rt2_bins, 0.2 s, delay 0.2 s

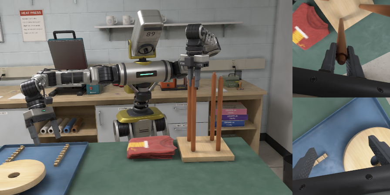R 460 -510 156, 36 21 -91, 77 -62 16, 100. L 511 84 329, 1 0 -100, 90 45 0, 19. Base. Camera 1479 -404 553, -93 27 -25, 29 96 -3

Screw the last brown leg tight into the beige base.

0 126 106 125 115 131 122 14 128 128 128 128 127 37 255 128 128 128
